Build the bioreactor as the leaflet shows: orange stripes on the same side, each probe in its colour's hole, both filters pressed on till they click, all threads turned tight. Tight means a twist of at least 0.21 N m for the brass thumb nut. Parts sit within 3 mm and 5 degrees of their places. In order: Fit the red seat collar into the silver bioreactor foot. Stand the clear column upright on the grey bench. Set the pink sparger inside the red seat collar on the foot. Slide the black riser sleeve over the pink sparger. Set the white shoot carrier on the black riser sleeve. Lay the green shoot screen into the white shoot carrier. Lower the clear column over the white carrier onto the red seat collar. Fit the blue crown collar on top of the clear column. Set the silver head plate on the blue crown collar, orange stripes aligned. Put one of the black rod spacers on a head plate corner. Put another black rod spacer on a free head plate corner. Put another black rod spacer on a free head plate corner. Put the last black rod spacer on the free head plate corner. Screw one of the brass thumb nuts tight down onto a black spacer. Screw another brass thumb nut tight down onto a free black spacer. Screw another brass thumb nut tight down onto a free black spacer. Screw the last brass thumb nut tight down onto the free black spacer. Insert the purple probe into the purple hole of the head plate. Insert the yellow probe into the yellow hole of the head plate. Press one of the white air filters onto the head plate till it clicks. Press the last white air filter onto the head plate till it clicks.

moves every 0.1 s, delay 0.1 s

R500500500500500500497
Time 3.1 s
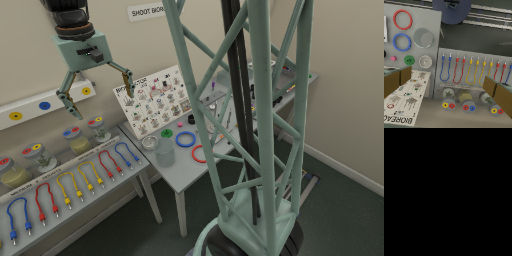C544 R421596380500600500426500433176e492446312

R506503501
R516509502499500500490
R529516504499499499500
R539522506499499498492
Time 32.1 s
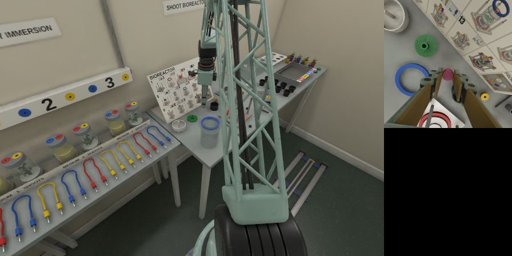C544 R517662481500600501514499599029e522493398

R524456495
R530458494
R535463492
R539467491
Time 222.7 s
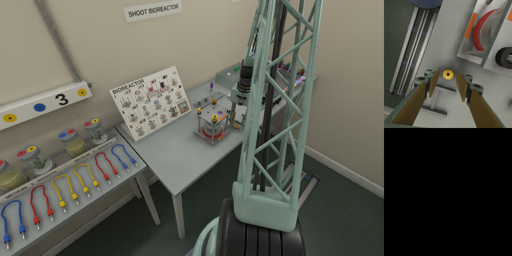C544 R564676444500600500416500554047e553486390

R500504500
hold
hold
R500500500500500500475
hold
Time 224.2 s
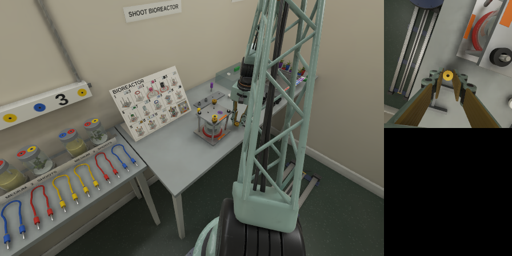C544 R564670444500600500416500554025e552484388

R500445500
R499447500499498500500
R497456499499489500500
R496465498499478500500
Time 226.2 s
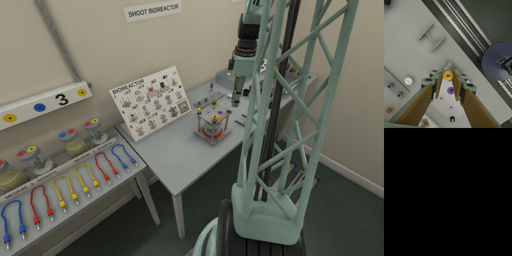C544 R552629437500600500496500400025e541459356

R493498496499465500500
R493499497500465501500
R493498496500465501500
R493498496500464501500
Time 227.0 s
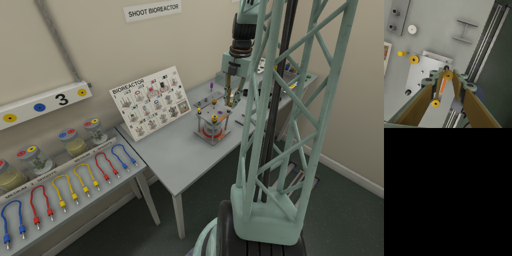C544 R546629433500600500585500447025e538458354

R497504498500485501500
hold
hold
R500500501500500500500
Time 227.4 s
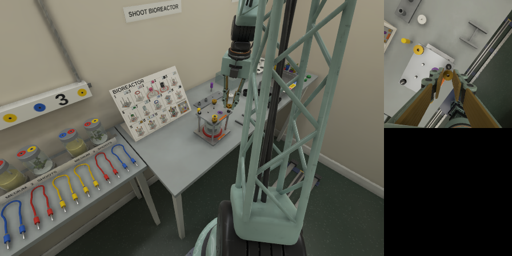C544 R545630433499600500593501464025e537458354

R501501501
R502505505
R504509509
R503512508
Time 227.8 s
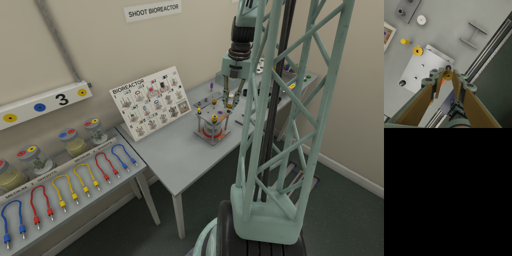C544 R546632434500600500593500464025e538459355

R502511504
R500509501501499499500
R500506500
R500503500
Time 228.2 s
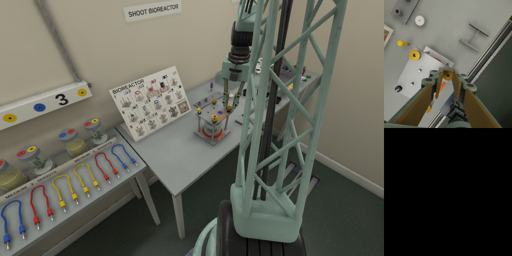C544 R546636436500600500594500465025e538461360

R500501500
hold
hold
hold
R500501500500503500500
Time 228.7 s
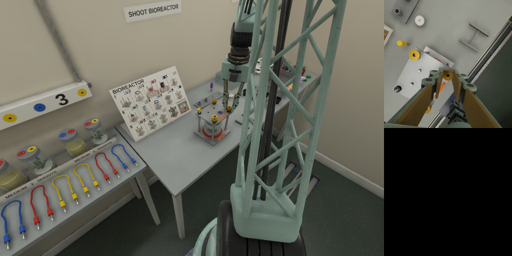C544 R546636436500600500594500465025e538461360

R500501500500518500500
R500501500500533500500
R500501500500541500500
R500501500500542500500
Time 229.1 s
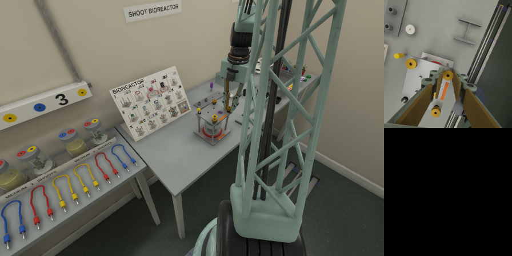C544 R546636436500600500577500437025e538461360

R500501500500542500500
R500501500500542500500
R500501500500542500500
R500501500500542500500
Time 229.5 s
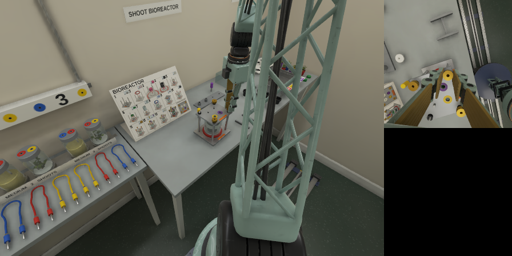C544 R546636436500600500525500403025e538461360

R500501500500542500500
R500501500500542500500
R500501500500542500500
R500501500500542500500
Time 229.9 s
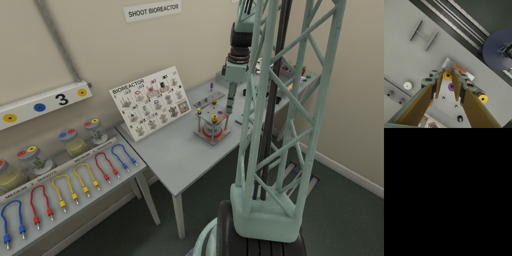C544 R546636436500600500464500407025e538461360

R500501500500542500500
R500501500501542500500
R500501500501542500500
R500501500500542500500
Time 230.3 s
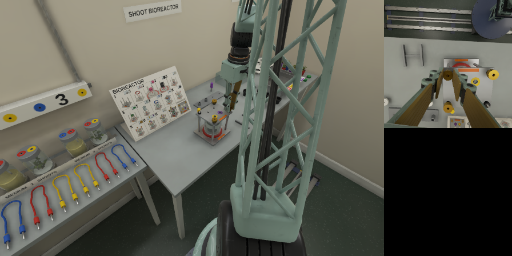C544 R546636436500600500416500445025e538461360

R500501500499541500500
R500501500500541500500
R500501500501542500500
R500501500500542500500
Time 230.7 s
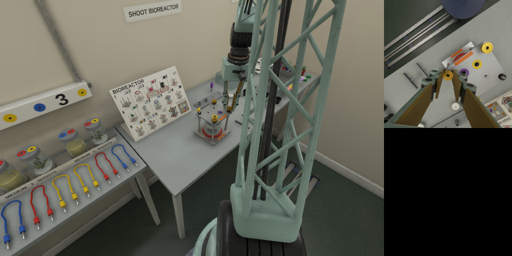C544 R546636436500600500400500505025e538461360

R500501500500541501500
R500501500500541501500
R500501500500542500500
R500500501499542500500
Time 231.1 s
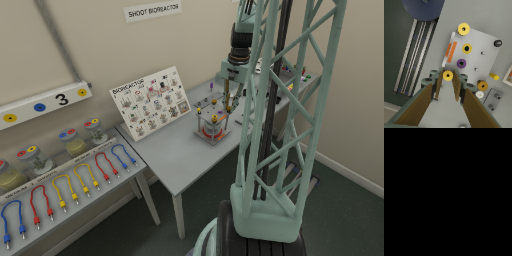C544 R546636436500600500422500563025e538461360

R500500500500541500500
R500500500501541500500
R500500500500541500500
R500500500500541501500
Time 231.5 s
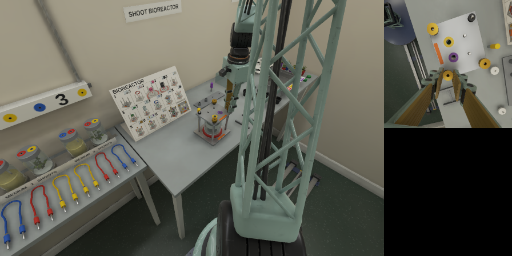C544 R546637436501600500473500596025e538461360

R500500500500541501500
R500500500500541500500
R500500500500541499500
R500500500500541500500
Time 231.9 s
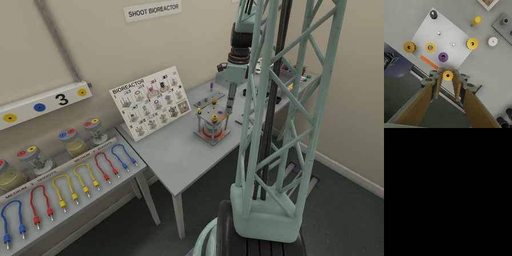C544 R546637436500600500534500594025e538462360

R500500500500541501500
R500500500500541501500
R500500500500542500500
R500500500500542499500
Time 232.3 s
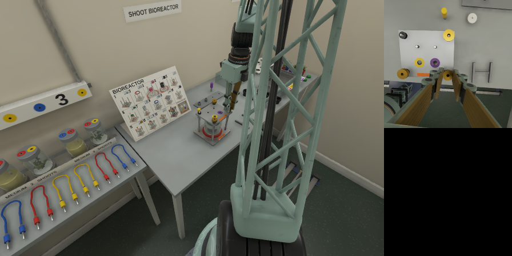C544 R546637436499600500582500557025e539462360

R500500500500541500500
R500500500500532500500
R500500500500515500500
hold
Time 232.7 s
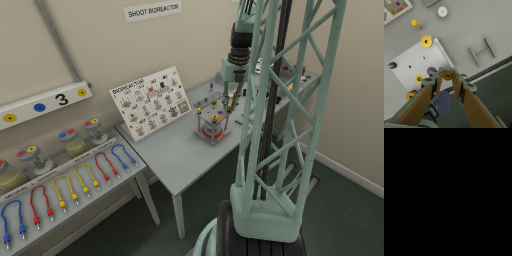C544 R546637436500600500600500508025e538462360

R500500500500500500500
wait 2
R500500500500501500510
R500500500500501500508
hold
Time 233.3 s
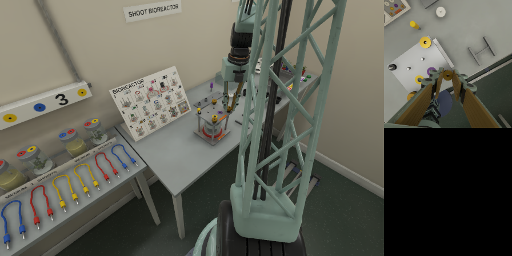C544 R546637436500600500600500507025e538462360

hold
hold
hold
R500500500500491500500
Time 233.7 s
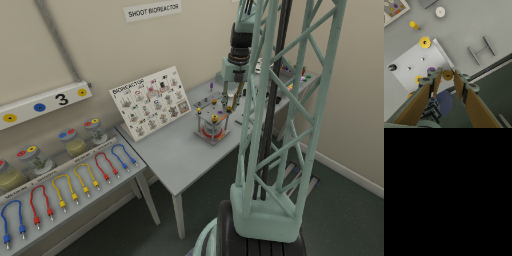C544 R546637436500600500600500507034e538461360

R500500500500475500500
R500500500500463500500
R500500500500460500500
R500500500500460500500
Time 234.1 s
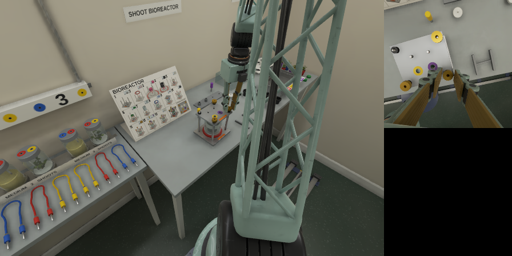C544 R546637436500600500589500545033e538461360

R500500500500460500500
R500500500500460500500
R500500500500460500500
R500500500500460500500
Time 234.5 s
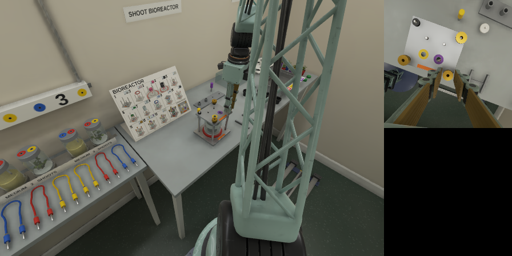C544 R546637436500600500548500588033e538461360

R500500500500460500500
R500500500500460500500
R500500500500460500500
R500500500500460500500
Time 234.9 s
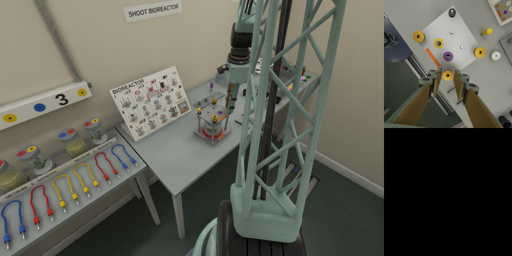C544 R546637436500600500490500599033e538461360

R500500500500460500500
R500500500500460500500
R500500500500460500500
R500500500500460500500
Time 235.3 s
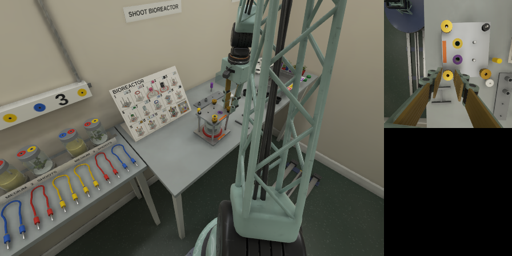C544 R546637436500600500435500576033e538461360

R500500500500460500500
R500500500500460499500
R500500500500460499500
R500500500500460500500
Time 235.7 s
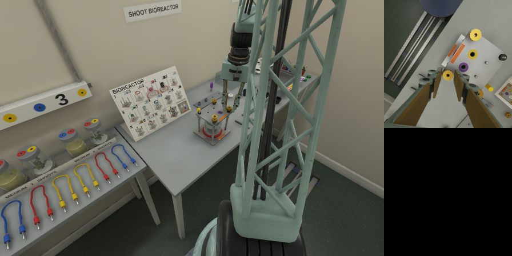C544 R546637436500600500403500525033e538462360

R501500500500460500500
R500500500500460500500
R499500500500460500500
R500500500500460500500
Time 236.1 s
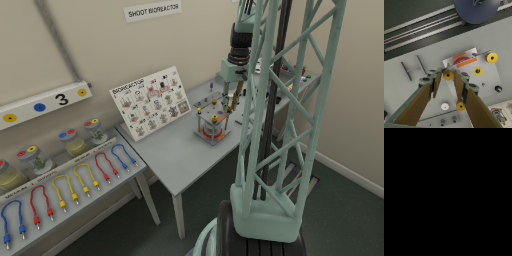C544 R546637436500600500406500465033e538461360

R500500500500460500500
R500500500500460500500
R500500500500460500500
R500500500500460500500
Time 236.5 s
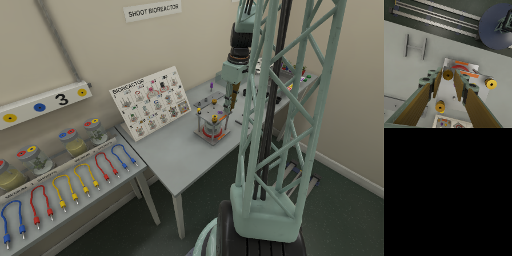C544 R546637436500600500443500418033e538461360

R500500500500460500500
R500500500500460500500
R500500500500460500500
R500500500500460500500
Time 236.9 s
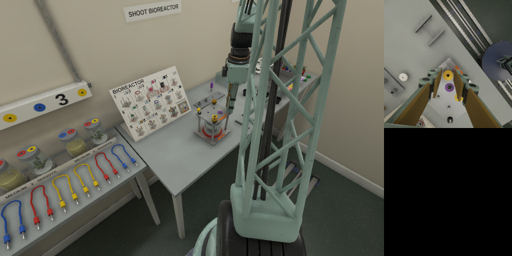C544 R546637436500600500500500400033e538461360

R500500500500460500500
R500500500500460500500
R500500500500460500500
R500500500500464500500
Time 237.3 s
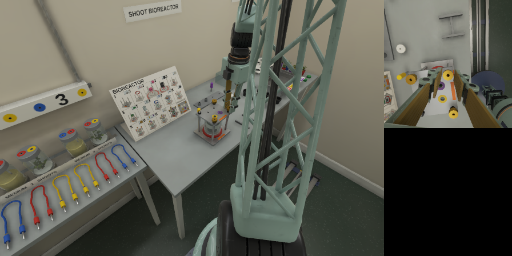C544 R546637436500600500557500417033e538462360

R500500500500479500500
R500500500500493500500
hold
R500500500500501500489
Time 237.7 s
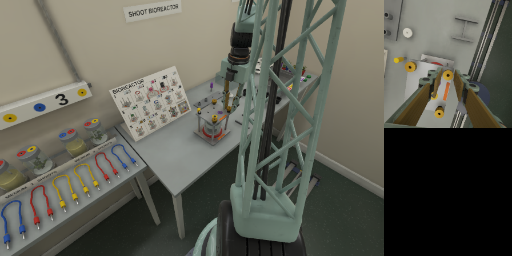C544 R546637436500600500577500436033e538462360

hold
hold
hold
R500500500500504500500
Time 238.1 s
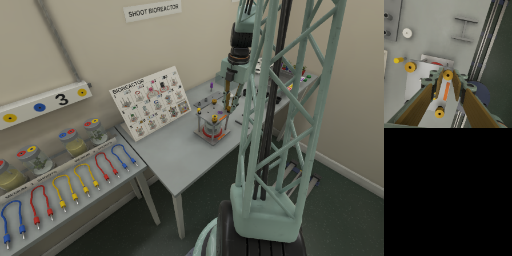C544 R546637436500600500576500435025e538462360

R500500500500518500500
R500500500500533500500
R500500500500540500500
R500500500500540500500
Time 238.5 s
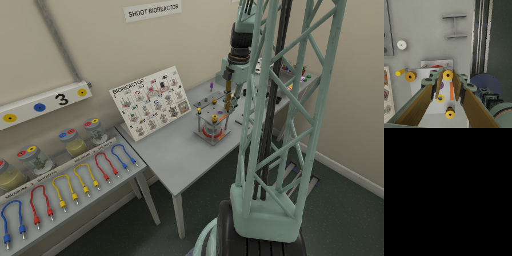C544 R546637436500600500550500414025e538462360

R500500500500540500500
R500500500500540500500
R500500500500540500500
R500500500500540500500
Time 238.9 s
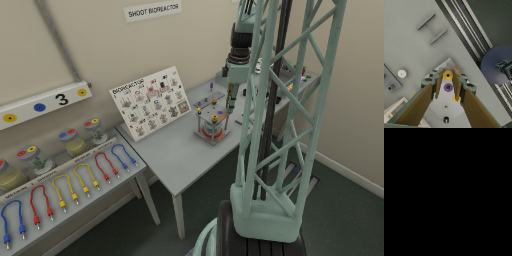C544 R546637436500600500492500400025e538462360

R500500500500540500500
R500500500500540500500
R500500500500540500500
R500500500500540500500
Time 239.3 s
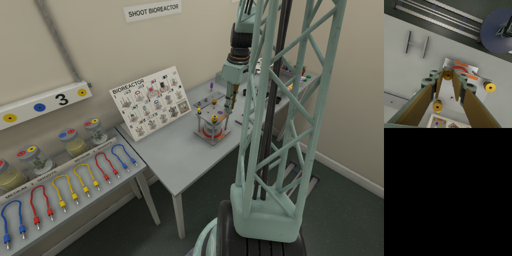C544 R546637436500600500437500422025e538461360

R500500500500540500500
R500500500500540500500
R500500500500540500500
R500500500500540500500
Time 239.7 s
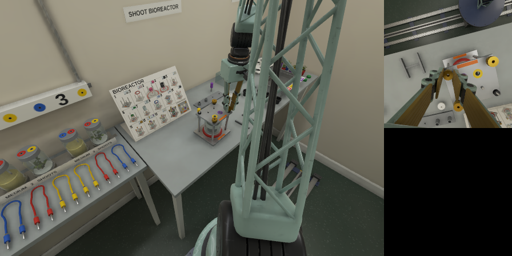C544 R546637436500600500404500472025e538462360

R500500500500540500500
R500500500500540500500
R500500500500540500500
R500500500500540500500
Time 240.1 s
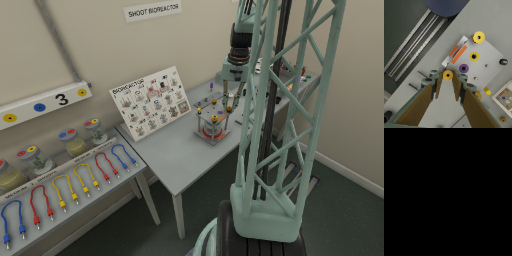C544 R546637436500600500405500531025e538462360

R500500500500540500500
R500500500500540500500
R500500500500540500500
R500500500500541500500
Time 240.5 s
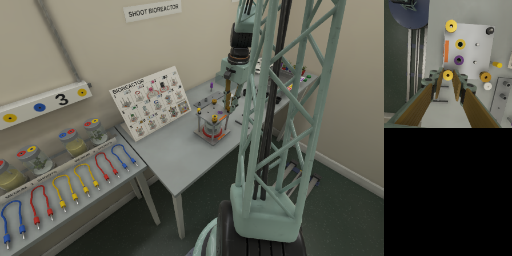C544 R546637436500600500440500580025e538462360

R500500500500540500500
R500500500500540500500
R500500500500540500500
R500500500500540500500
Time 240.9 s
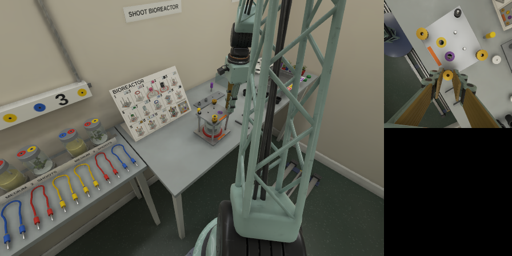C544 R546637436500600500496500600025e538462360

R500500500500540500500
R500500500500540500500
R500500500500540500500
R500500500500540500500
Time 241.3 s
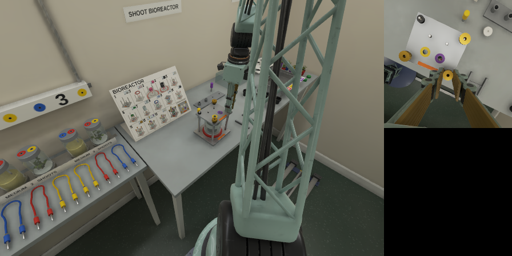C544 R546637436500600500554500584025e538462361

R500500500500540500500
R500500500500540500500
R500500500500540500500
R500500500500540500500
